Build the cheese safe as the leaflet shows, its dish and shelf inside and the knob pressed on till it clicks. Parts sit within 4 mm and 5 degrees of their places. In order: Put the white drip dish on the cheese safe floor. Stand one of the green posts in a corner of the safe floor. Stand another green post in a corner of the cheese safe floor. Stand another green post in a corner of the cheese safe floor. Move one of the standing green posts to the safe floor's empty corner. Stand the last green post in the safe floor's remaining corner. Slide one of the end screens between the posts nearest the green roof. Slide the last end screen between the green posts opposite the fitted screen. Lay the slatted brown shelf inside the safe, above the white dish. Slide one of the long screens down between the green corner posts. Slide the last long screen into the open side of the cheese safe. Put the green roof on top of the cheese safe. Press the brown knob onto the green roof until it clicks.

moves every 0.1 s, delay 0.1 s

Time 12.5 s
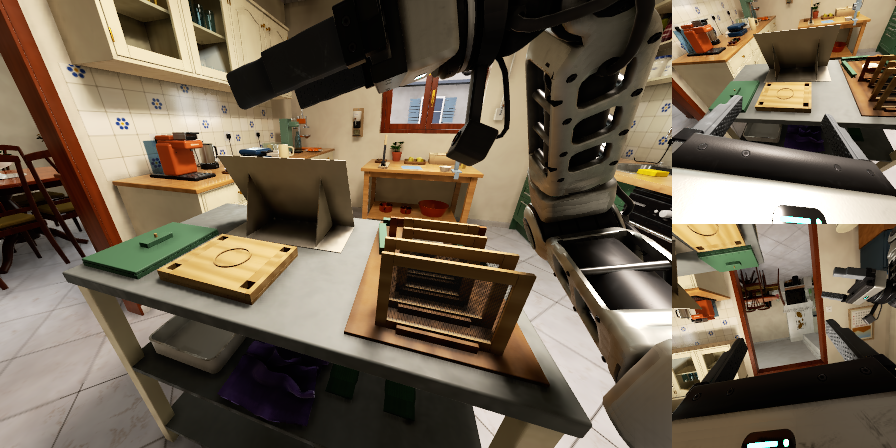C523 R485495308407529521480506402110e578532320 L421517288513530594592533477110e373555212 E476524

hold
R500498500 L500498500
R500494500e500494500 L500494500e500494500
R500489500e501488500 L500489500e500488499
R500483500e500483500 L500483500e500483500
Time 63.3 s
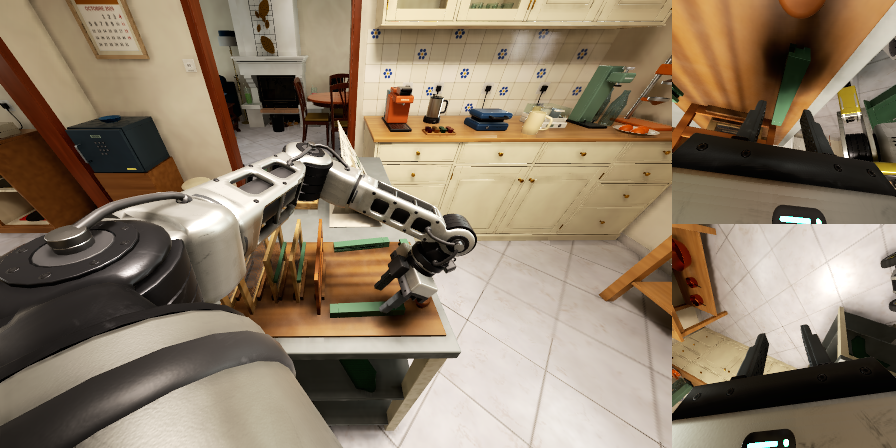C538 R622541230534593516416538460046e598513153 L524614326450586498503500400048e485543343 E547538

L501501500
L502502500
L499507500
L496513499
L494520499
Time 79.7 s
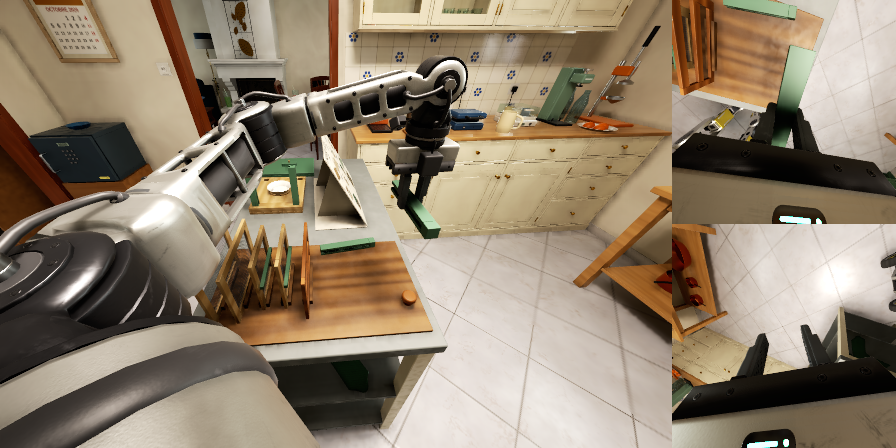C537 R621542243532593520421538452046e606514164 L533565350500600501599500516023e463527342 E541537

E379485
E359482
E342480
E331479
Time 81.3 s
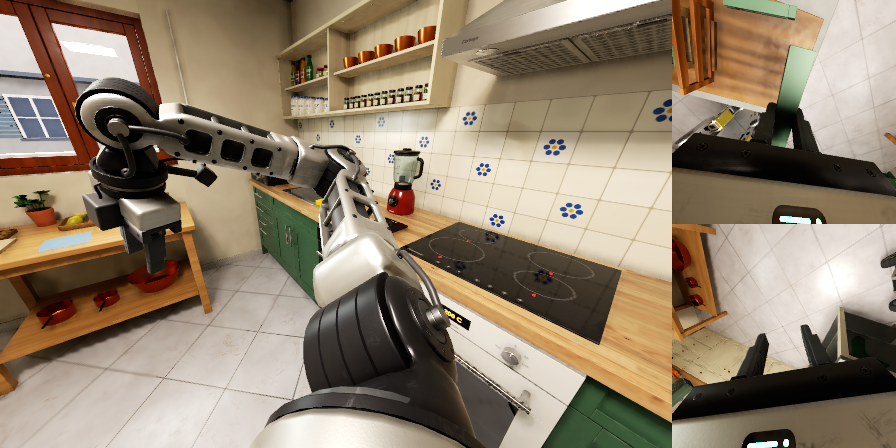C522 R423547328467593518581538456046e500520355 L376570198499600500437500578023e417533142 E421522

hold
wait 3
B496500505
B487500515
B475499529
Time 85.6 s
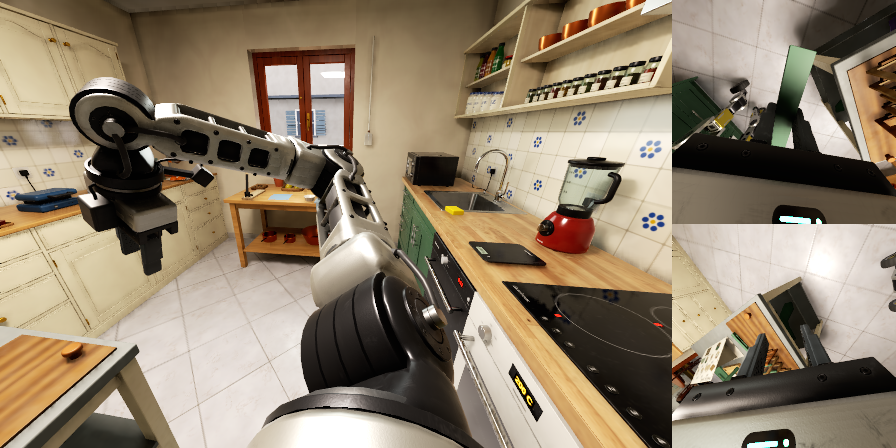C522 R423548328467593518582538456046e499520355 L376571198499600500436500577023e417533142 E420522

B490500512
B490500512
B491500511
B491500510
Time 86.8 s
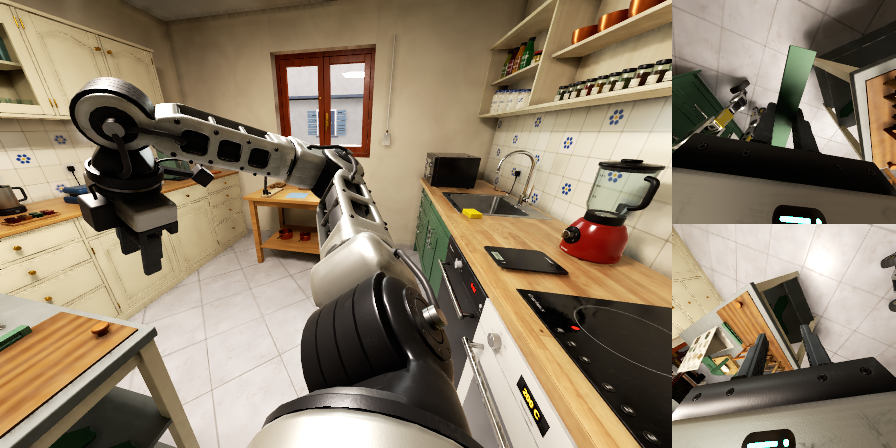C522 R423547328467593518582538456046e499520355 L376571198499600500436500577023e417533141 E420522

B498500502
hold
hold
hold
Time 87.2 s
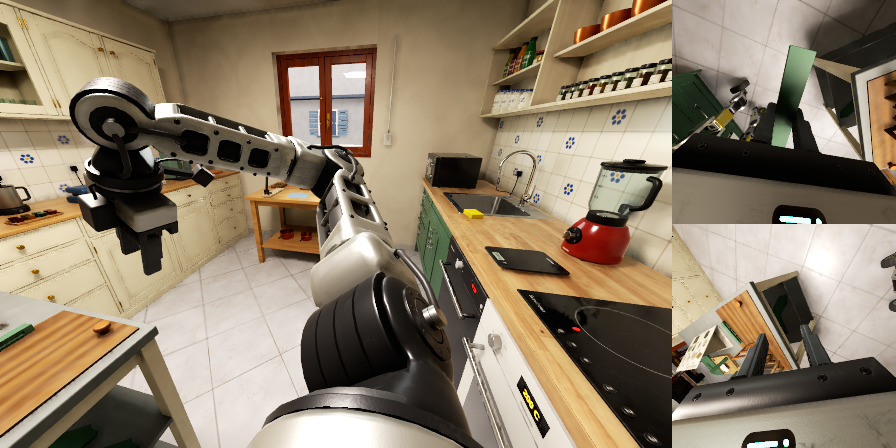C522 R423547328467593518582538456046e499520355 L376571198499600500436500577023e418533141 E420522

hold
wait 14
E507499
E526498
E555497
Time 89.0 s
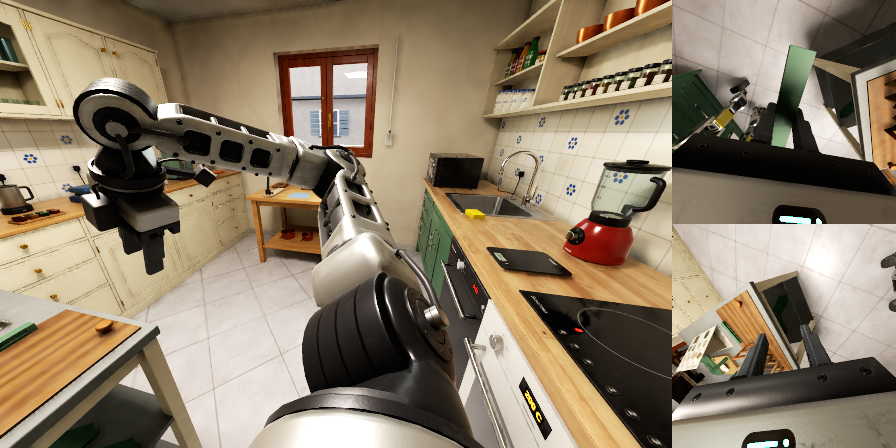C522 R424548329467593518581538455046e501520355 L376571199499600500438500578023e416533142 E421522

E588495
E617494
E639493
E651492
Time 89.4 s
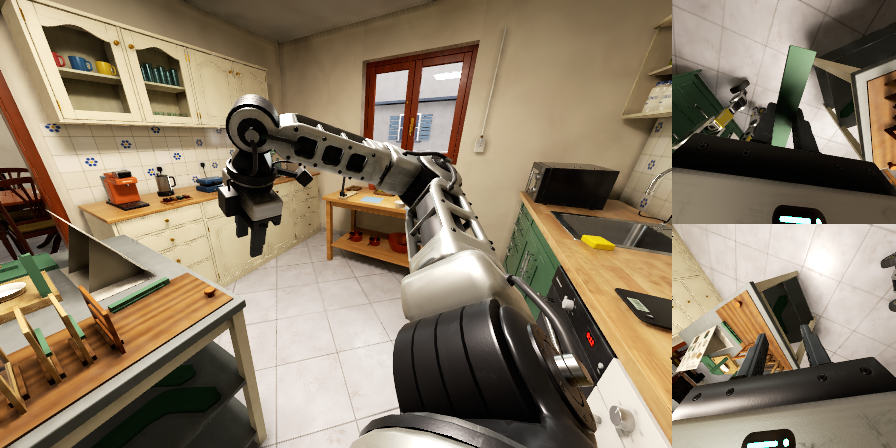C521 R467548349476593529558538428046e548520344 L374571247499600500471500596023e390533179 E443521

E653492
E645492
E626493
E599494
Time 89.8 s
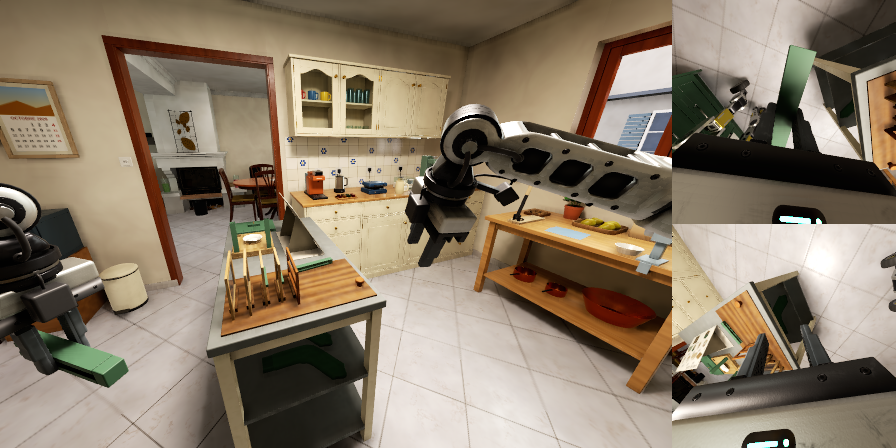C519 R546549343499593538503538407046e608521290 L410572318499600500535500594023e382534253 E480519

E564496
hold
hold
hold
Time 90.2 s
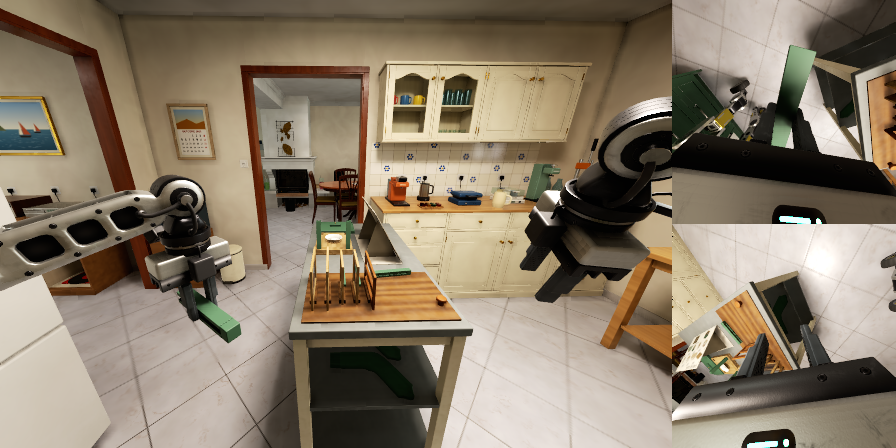C518 R576549325509593537477538410046e621521257 L438572338499600500559500580023e394535284 E496518

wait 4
E492501
E472502
E441504
E409505
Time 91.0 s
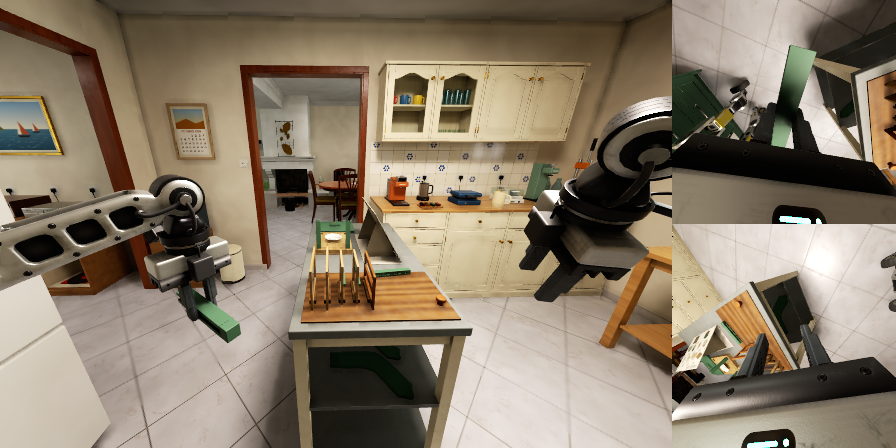C518 R573549327508593537480538410046e620521261 L435572337499600500557500582023e392535282 E495518

E380507
E359508
E348509
E347509
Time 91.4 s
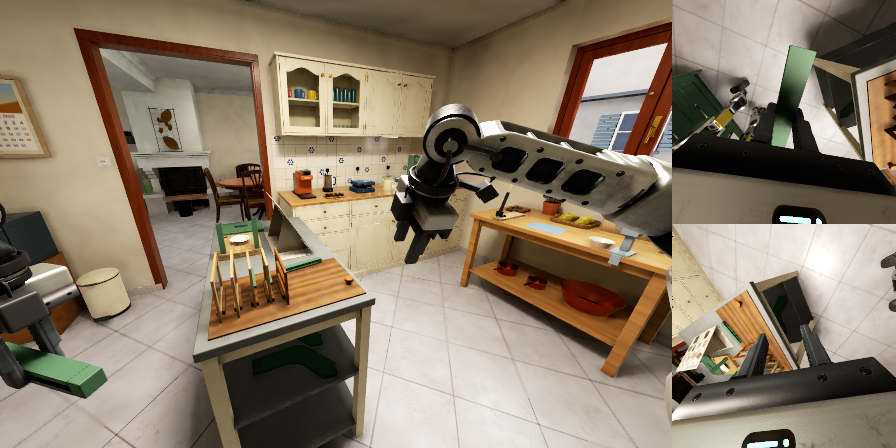C519 R522548350491593537522538410046e593521311 L394572298499600500515500599023e379534230 E469520

E357508
E377507
E405506
E439504
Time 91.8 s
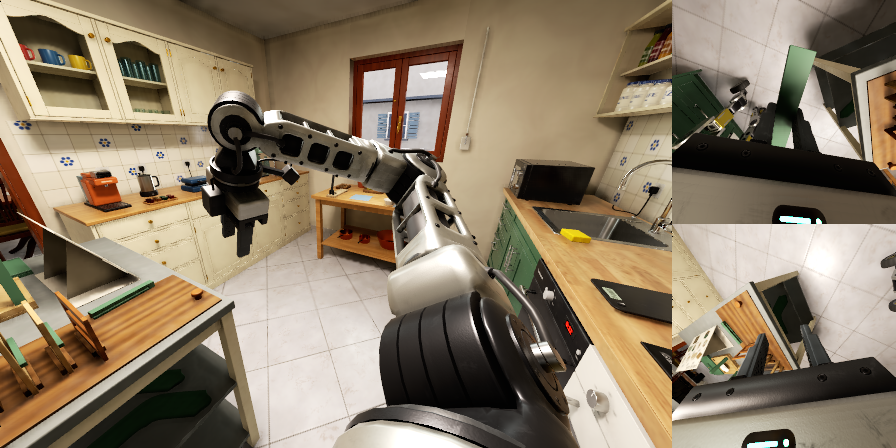C521 R445548341471593524571538440046e525520351 L372571224499600500454500589023e401533160 E433522

hold
hold
hold
hold
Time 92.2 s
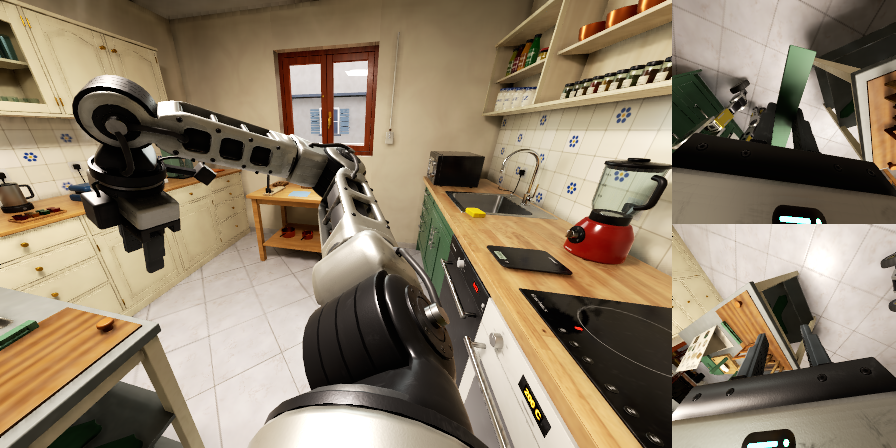C522 R423547328467593518581538456046e500519355 L376570198499600500437500578023e417533142 E421523

hold
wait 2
B502500503
B508500509
B515500518
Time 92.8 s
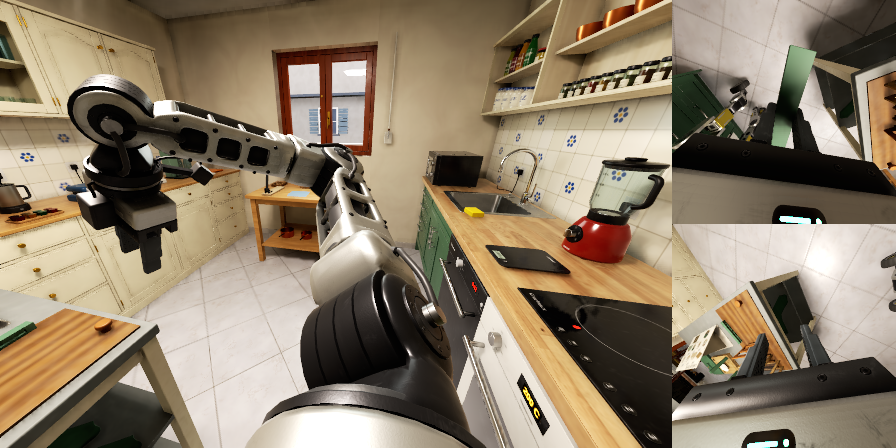C522 R422547328467593518582538456046e499519355 L376570197499600499436500577023e417533141 E420523

B522501527
L499501499 B529501536
R499500499 B535501544
R498500499 B541502551
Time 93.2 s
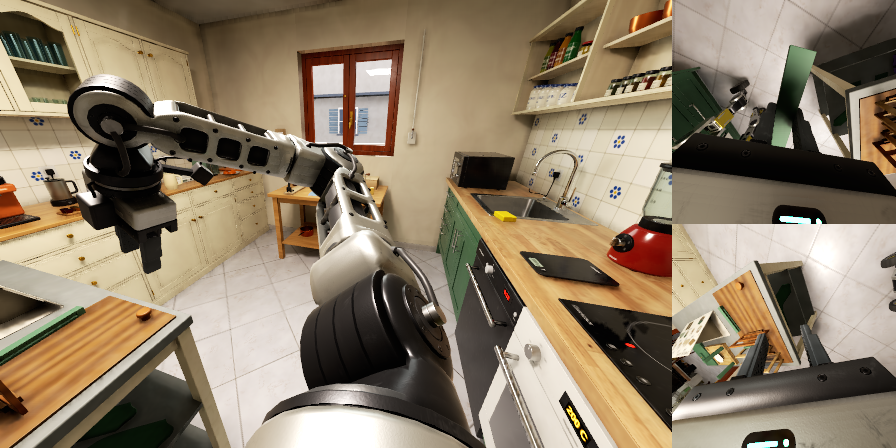C522 R422547328467593518582538457046e503519354 L376570197499600499436500577023e418533142 E420523

B546503558
L499500499 B551503564
B555503569
B559504573
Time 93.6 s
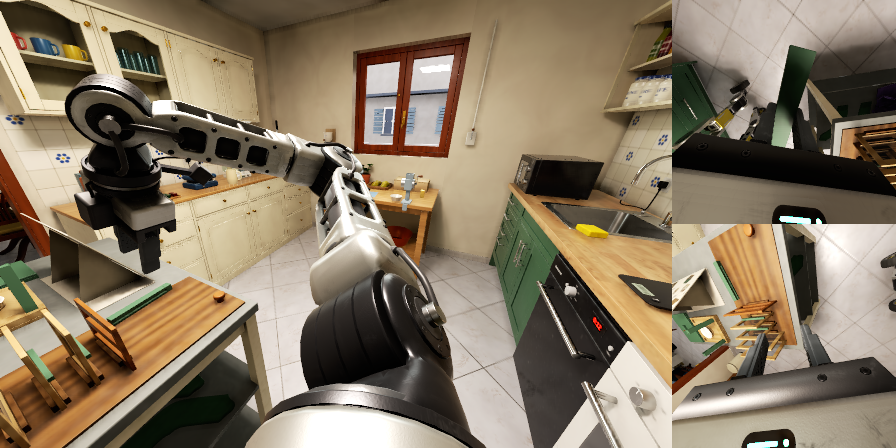C522 R422547328467593518582538456046e505519354 L376570197499600500436500577023e418533143 E420523

B562504577
R499500499 B564505580
R499500499 L500501499 B565505581
B565505582
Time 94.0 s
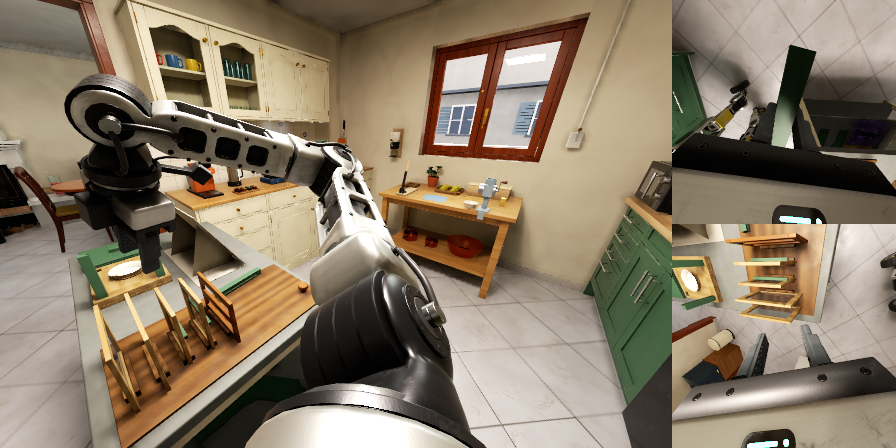C522 R422547327467593518582538456046e506519354 L376570197499600499436500577023e419533143 E420523

L500500499 B565505582
B565505581
B563505579
B560504576
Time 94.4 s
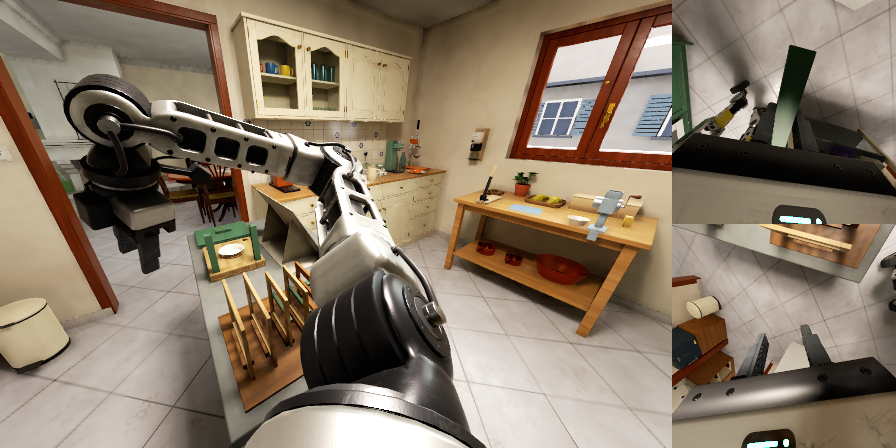C522 R422547327467593518582538456046e506519354 L376570197499600500436500577023e419533143 E420523

B557504571
B553503566
B549503561
B544502555
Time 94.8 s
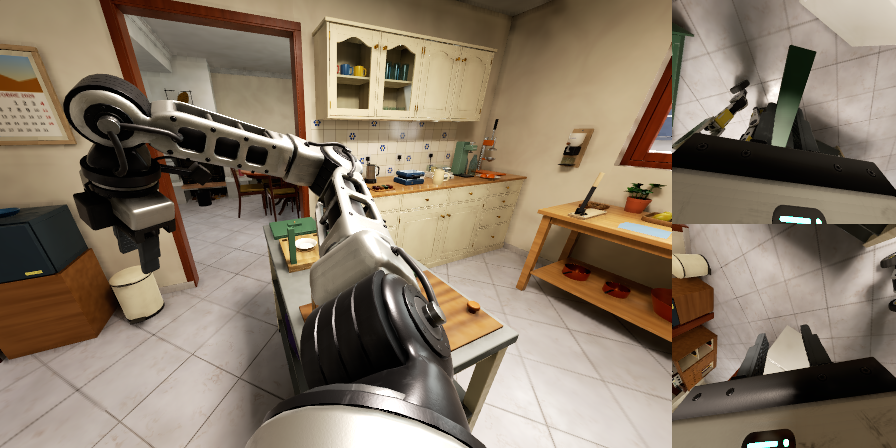C522 R422547327467593518582537456046e504519354 L376571197500600500436500577023e419533142 E420523

B538502548
R502500500 B532501540
L501499501 B526501532
B519500524
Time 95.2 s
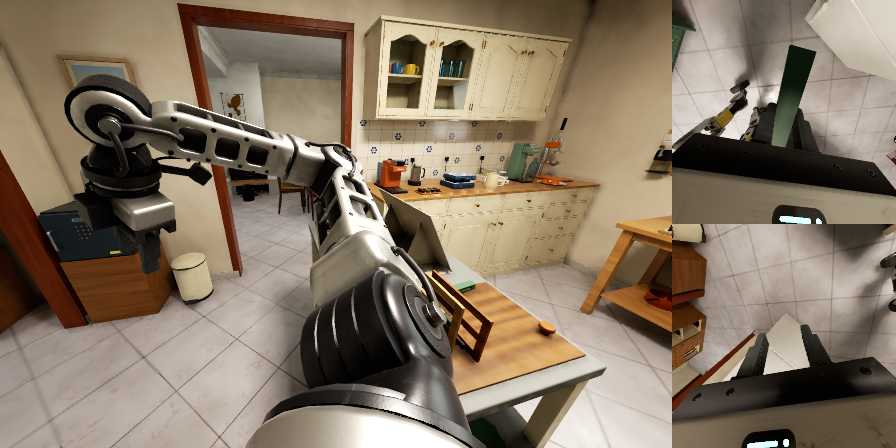C522 R422548328467593518582538456046e502519354 L376571197500600500436500577023e419533142 E420523

R501499501 B512500516
R502499501 L501499501
hold
hold
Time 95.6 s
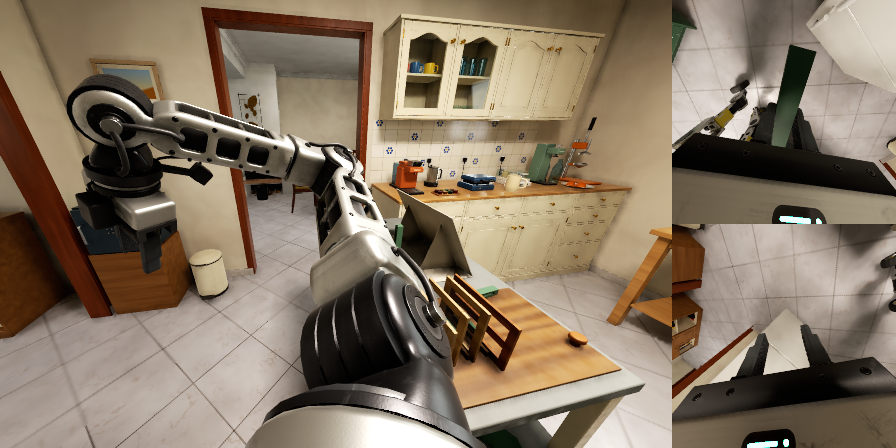C522 R423547328467593518582538456046e499519355 L376571198500600500436500577023e418533141 E420523

hold
hold
E502500
E515506
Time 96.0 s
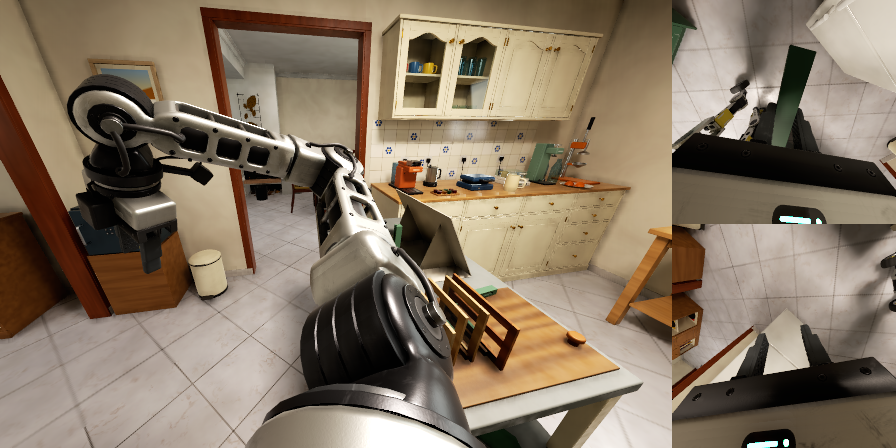C522 R423547328467593518582538456046e499519355 L376570198499600499436500577023e418533141 E420523

E542518
E576533
E607546
E627554
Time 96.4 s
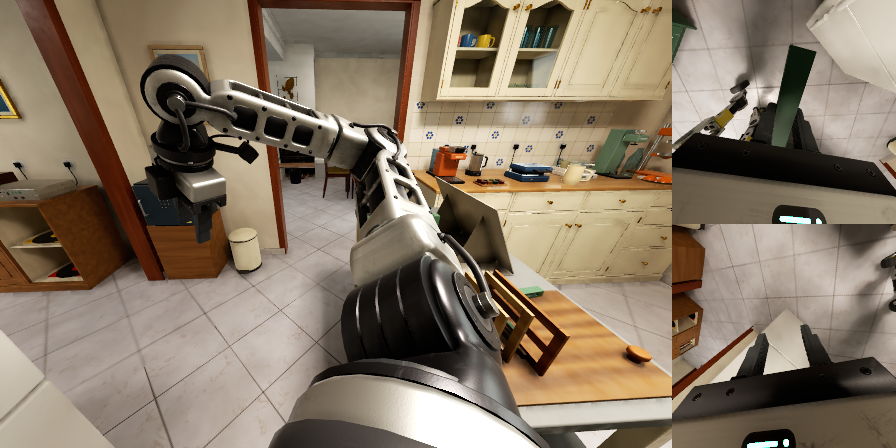C527 R444545341471593524571538441046e524518352 L372569223499600500453500588023e402531159 E432528

E634557
E625553
E602543
E567528
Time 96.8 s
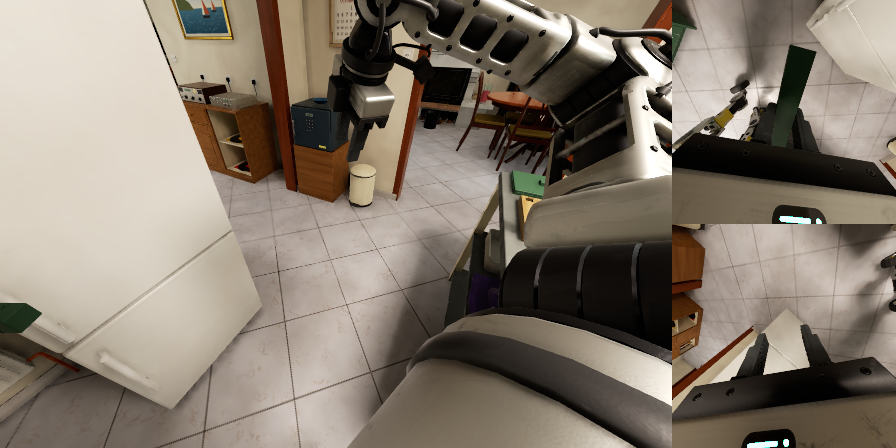C541 R511541354488593536530538412046e585513321 L388564291499600500507500600023e380526222 E464541

hold
hold
hold
hold
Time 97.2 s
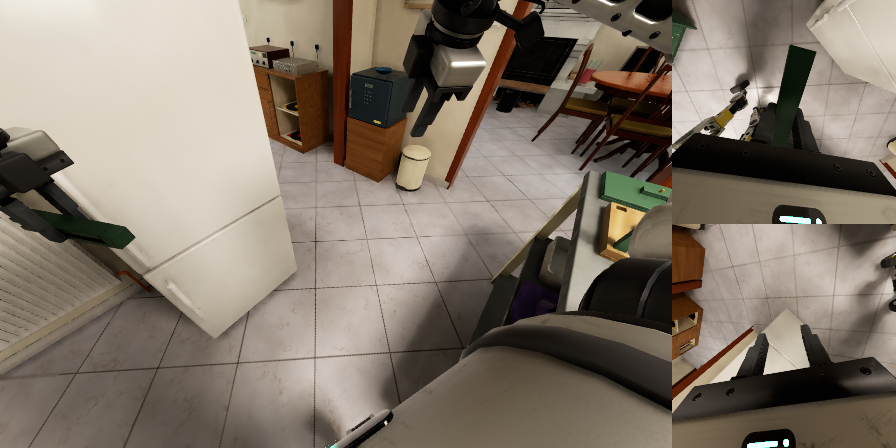C545 R532539351494593537514538408046e599511306 L400562310499600500524500597023e380525243 E473545

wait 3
B501500498
B504500494
B509500489
B515500483
